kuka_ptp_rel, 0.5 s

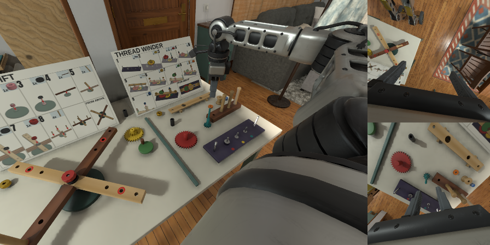R joints 106 85 -106 92 -88 91 -30, 383 -500 178, 0 0 -100, 61 -79 0, 36. L joints -4 144 18 67 140 -115 0, 339 406 547, 0 0 -100, 0 100 0, 110. Torso joints 423. Base. Head -45 44. Camera 98 -58 501, 51 -51 -69, -71 -71 0

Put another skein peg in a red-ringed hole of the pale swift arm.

R: PTP_REL {A1 -4.77, A2 -1.99, A3 -0.62, A4 -20.33, A5 1.51, A6 -4.69, A7 -18.46}
L: PTP_REL {A1 0.48, A2 -0.54, A3 -0.26, A4 1.38, A5 -0.16, A6 0.74, A7 0.50}
SET_torso({t1 4.6})
